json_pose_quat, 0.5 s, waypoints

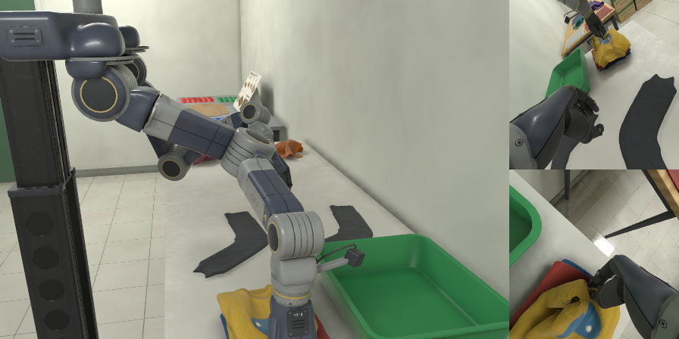R 370 -485 856, -8 59 -81, 3 -81 -59, 0, tips 7 36 124, 21 47 124, 3 52 126, -13 47 122, -28 49 109. L 431 -15 943, 0 -1 -100, -21 98 -1, 25, tips 15 -27 124, 21 -67 125, 4 -67 125, -12 -68 122, -27 -69 109. Base. Camera 211 -1071 1377, 17 94 -31, 98 -18 -1
{"right": {"position": [0.370, -0.485, 0.856], "rotation": [0.310, -0.950, -0.026, 0.033], "gripper": 0.000, "thumb": [0.007, 0.036, 0.124], "index": [0.021, 0.047, 0.124], "middle": [0.003, 0.052, 0.126], "ring": [-0.013, 0.047, 0.122], "little": [-0.028, 0.049, 0.109]}, "left": {"position": [0.431, -0.015, 0.943], "rotation": [0.000, -0.104, 0.995, -0.004], "gripper": 0.025, "thumb": [0.015, -0.027, 0.124], "index": [0.021, -0.067, 0.125], "middle": [0.004, -0.067, 0.125], "ring": [-0.012, -0.068, 0.122], "little": [-0.027, -0.069, 0.109]}, "base": [0.000, 0.000, 0.000]}

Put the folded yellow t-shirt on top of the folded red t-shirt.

{"right": {"position": [0.370, -0.486, 0.853], "rotation": [0.312, -0.949, -0.037, 0.011], "thumb": [0.020, 0.079, 0.100], "index": [0.018, 0.024, 0.111], "middle": [0.005, 0.038, 0.118], "little": [-0.028, 0.050, 0.109]}, "left": {"position": [0.432, -0.015, 0.943], "thumb": [0.015, -0.026, 0.124], "little": [-0.027, -0.070, 0.109]}}
